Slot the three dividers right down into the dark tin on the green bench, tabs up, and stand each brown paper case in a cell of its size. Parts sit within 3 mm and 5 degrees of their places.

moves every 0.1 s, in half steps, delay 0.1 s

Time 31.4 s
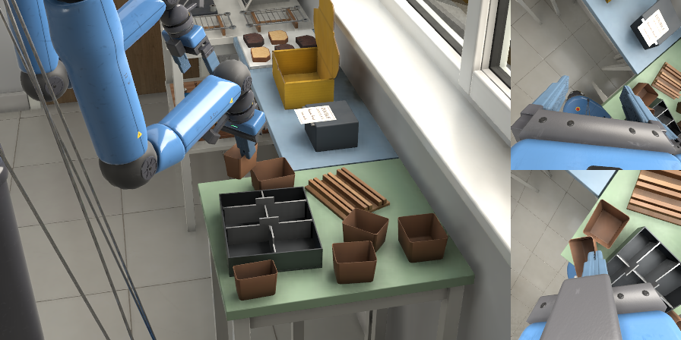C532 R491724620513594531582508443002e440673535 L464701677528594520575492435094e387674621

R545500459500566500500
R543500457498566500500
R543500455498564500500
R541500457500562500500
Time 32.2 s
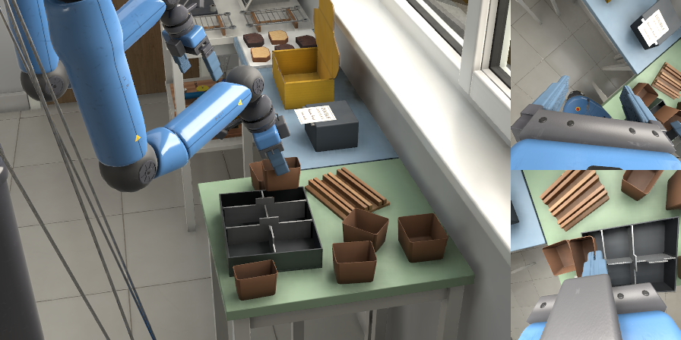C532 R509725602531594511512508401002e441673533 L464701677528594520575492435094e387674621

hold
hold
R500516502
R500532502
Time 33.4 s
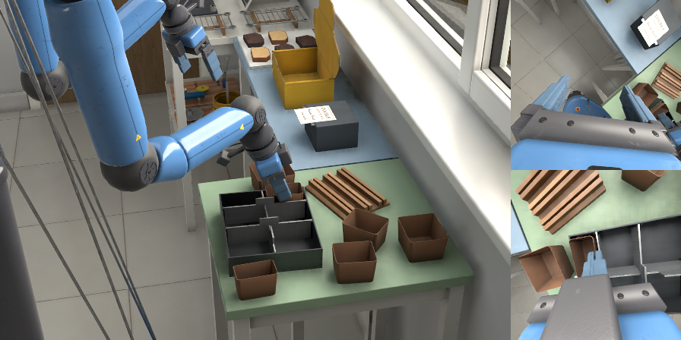C532 R510740602532594511511508401002e441673534 L464701677528594520575492435094e387674621

R500500500498500502514
hold
R500500500500500500500
hold
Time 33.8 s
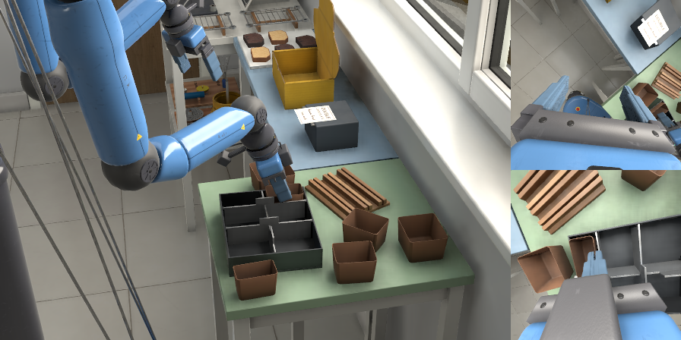C532 R510741602531594510511507401002e441673534 L464701677528594520575492435094e387674621

hold
hold
hold
R500500500
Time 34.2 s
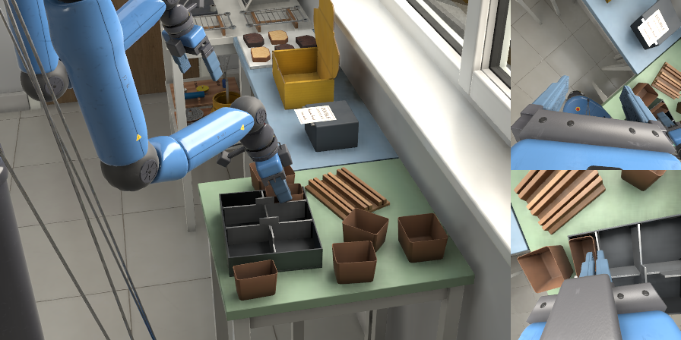C532 R509741602532594510511507401015e441673534 L464701677528594520575492435094e387674621

R500498500
R500484500
R504472496
R522474482500502500500
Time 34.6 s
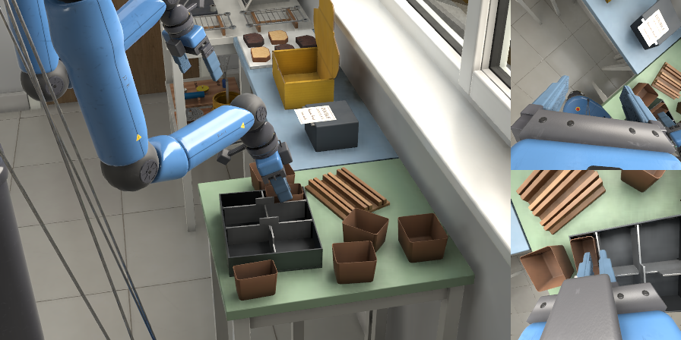C532 R510738602532594510511507401016e441673534 L464701677528594520575492435094e387674621

R542482465500510500500
R565490449500528500500
R579496435498548500500
R585498431498556498500
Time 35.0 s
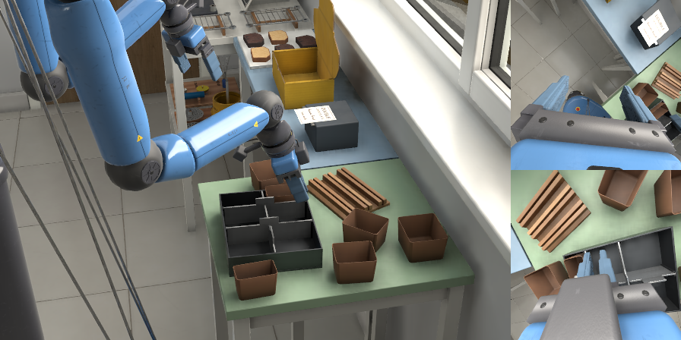C532 R521735593533594506496507400016e443673534 L464701677528594520575492435094e387674621

R583500431498558498500
R579500431500556500500
R573502435500552500500
R557506451498534498500
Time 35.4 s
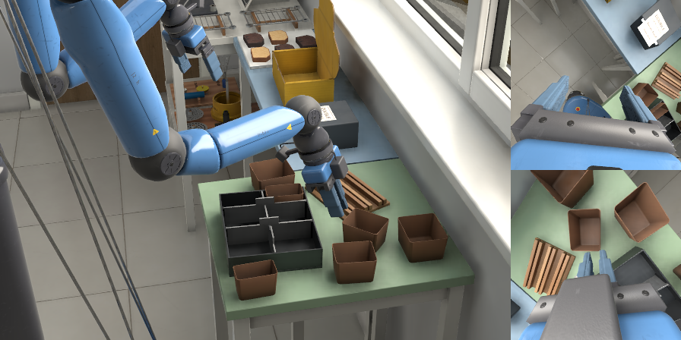C532 R539735578532594491455507411016e453671538 L464701677528594520575492435094e387674621

R538508468498516498500
R518504484
hold
hold
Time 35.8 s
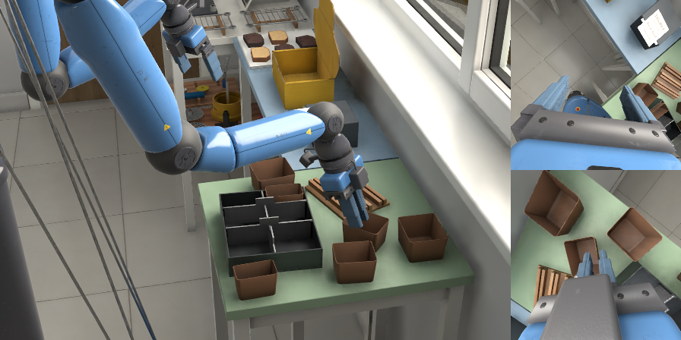C532 R546737571531594487445507417016e459669539 L464701677528594520575492435094e387674621

R498500500500500500500
R500502500
R500512500
R500520502
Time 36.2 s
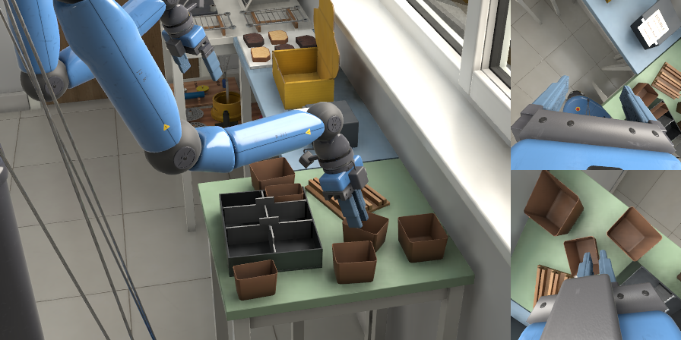C532 R546737572531594487445507417016e459669539 L464701677528594520575492435094e387674621

R498524502
R498520500
R498510500
hold
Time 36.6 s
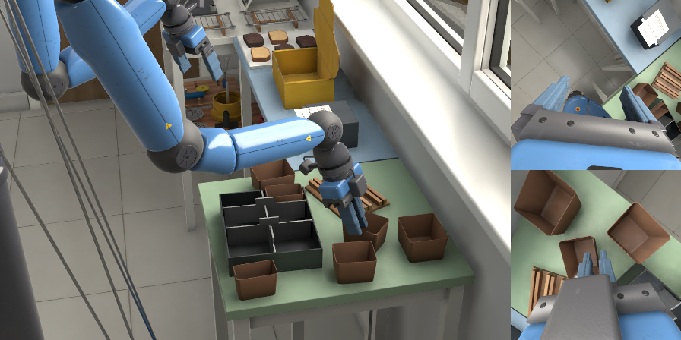C532 R546741572531594487445507417016e460668540 L464701677528594520575492435094e387674621

R500500500
hold
R500500500500500498496
hold
R498500500500500500500
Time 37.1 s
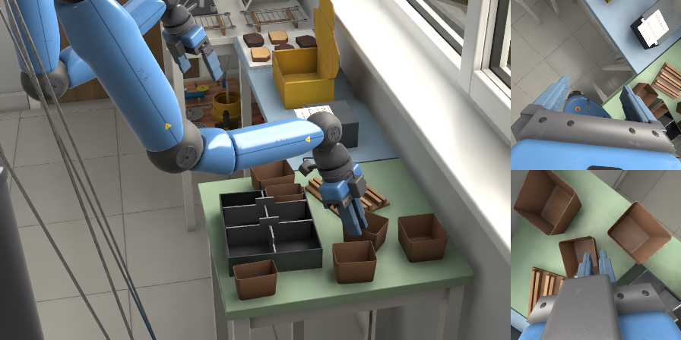C532 R545742572532594487445507417016e460668540 L464701677528594520575492435094e387674621

R498498500500500500497
hold
R500500500500500500497
hold
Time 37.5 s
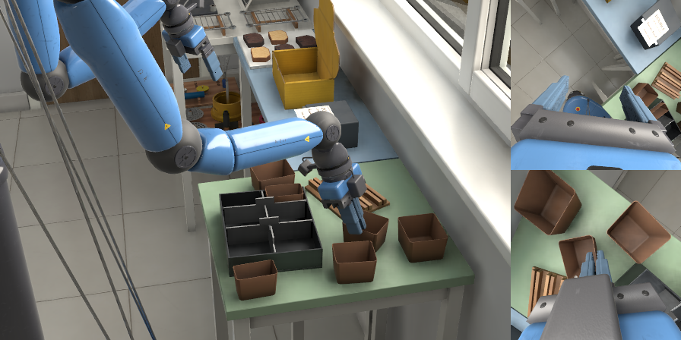C532 R545742572532594487445507417002e460668540 L464701677528594520575492435094e387674621

hold
R500498500
R500484500500500500497
R498464500
R488442504500494500500
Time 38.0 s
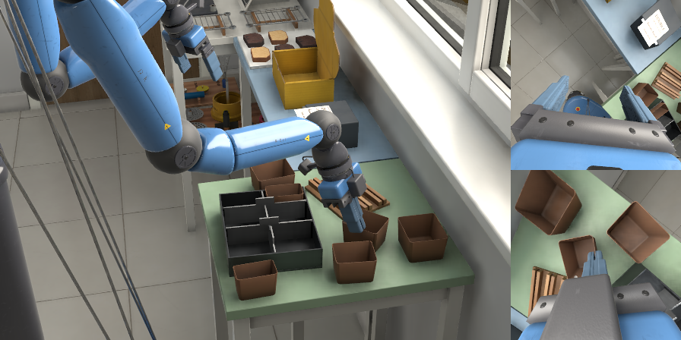C532 R545740572532594487445507417001e459669540 L464701677528594520575492435094e387674621

R474430508500486500505
R452436515500470500500
R432450525500452500500
R418472529500444500500
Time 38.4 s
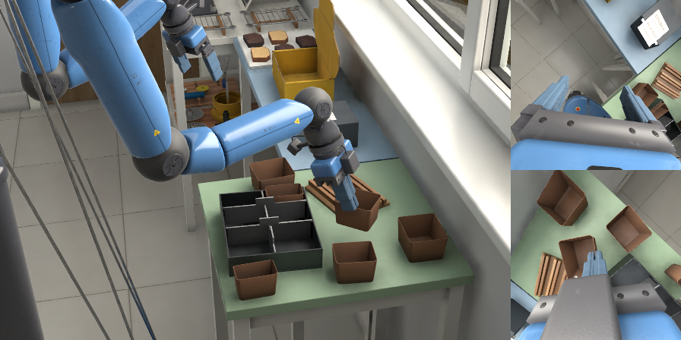C532 R540727574533594491455507411001e452671536 L464701677528594520575492435094e387674621

R412490531500444500500
R414500531500446502500
R422504527500450502500
R442508521500468500500
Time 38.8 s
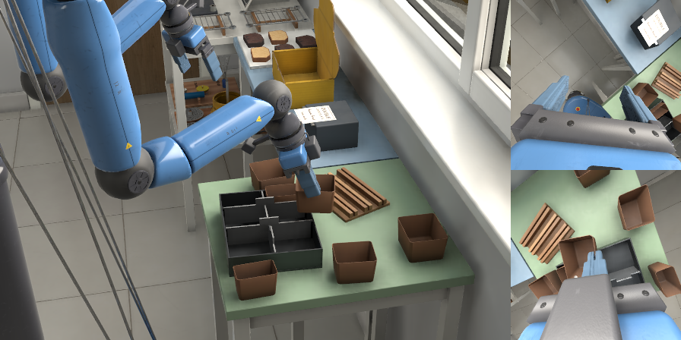C532 R521723580534594505495507400002e438674528 L464701677528594520575492435094e387674621

R460508513500486500500
R480504506
hold
R500502500
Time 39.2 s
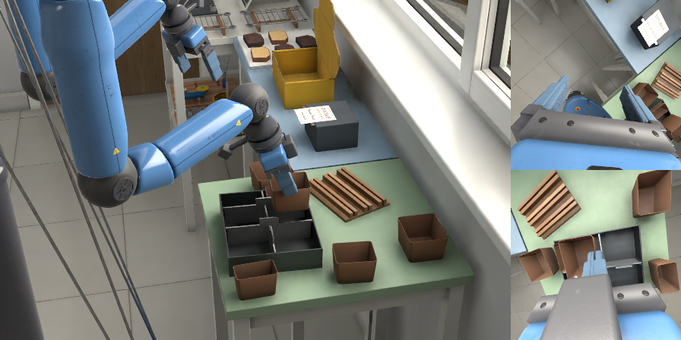C532 R512724583533594510511507401002e433674524 L464701677528594520575492435094e387674621

hold
R500502500
R500514500
R498530500
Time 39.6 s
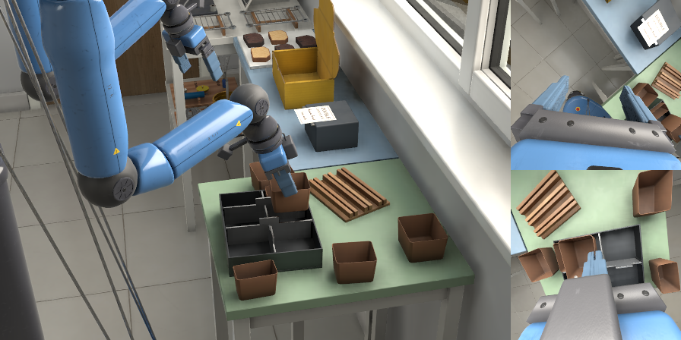C532 R512725583533594510510507401002e433674524 L464701677528594520575492435094e387674621

R498544500500500498500
R498554498
R500550498
R500538500
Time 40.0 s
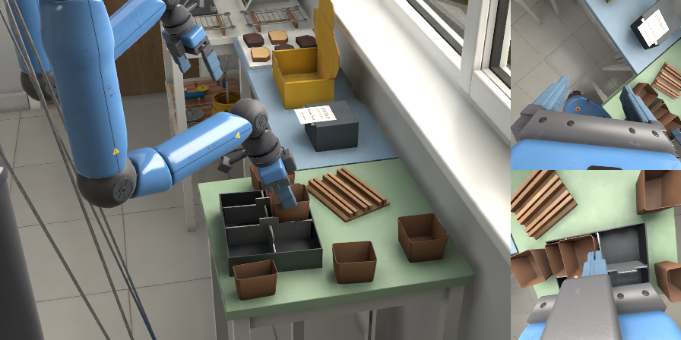C532 R511734583534594510510507401002e433674524 L464701677528594520575492435094e387674621

R500524500
R498514500
R500506500
R500502500
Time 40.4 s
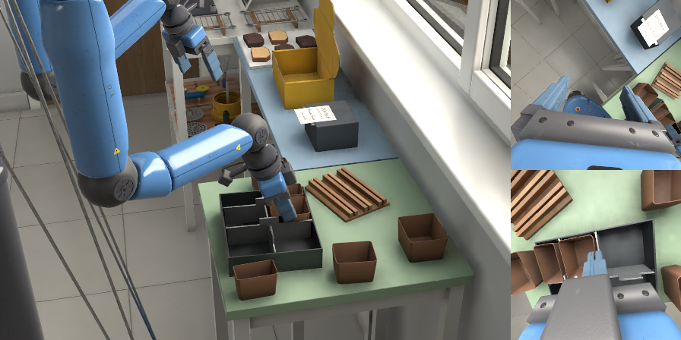C532 R511740583534594510510507401002e433674524 L464701677528594520575492435094e387674621

hold
hold
R500502500500500500514
hold
hold
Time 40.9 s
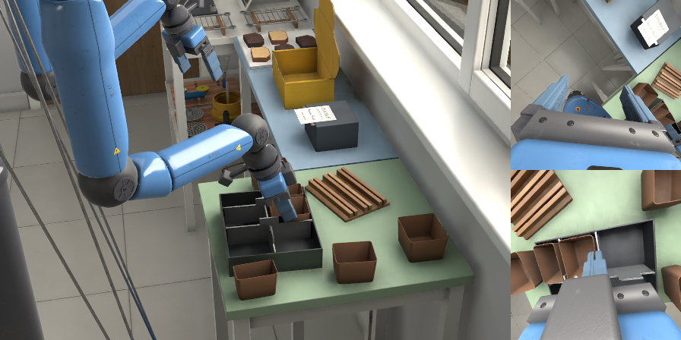C532 R511740583533594510510507401003e433674524 L464701677528594520575492435094e387674621

hold
hold
hold
R500490500
R502476498
